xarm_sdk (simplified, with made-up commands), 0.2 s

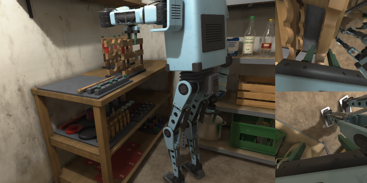R -27 -262 432, 6 13 -99, 31 94 14, 110. L 418 154 1093, 0 0 -100, -91 -42 0, 41. Base. Camera -734 999 1172, 76 -57 -32, -61 -79 -4
right.set_servo_cartesian([-26.5, -261.7, 431.9, 171.7, 0.6, 161.9])
right.set_gripper_position(850)
left.set_servo_cartesian([418.1, 154.2, 1092.8, -179.7, 0.1, -65.5])
left.set_gripper_position(316)
base.move(0.0, 0.0, 0.0)

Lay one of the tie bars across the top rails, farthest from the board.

right.set_servo_cartesian([-26.3, -261.7, 431.9, 171.7, 0.6, 161.9])
left.set_servo_cartesian([418.1, 154.2, 1107.8, -179.7, 0.2, -65.4])
base.move(0.1, 0.0, 0.0)
